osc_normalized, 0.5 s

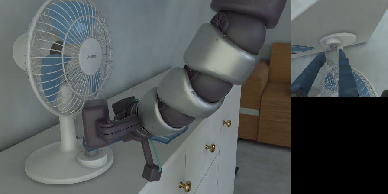R 240 659 87, 78 38 -50, -44 90 0, 55. Camera -393 747 372, 91 -31 -28, -32 -95 -1

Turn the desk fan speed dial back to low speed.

[0.173, 0.055, -0.091, 0.047, -0.115, -0.006, 0.26]
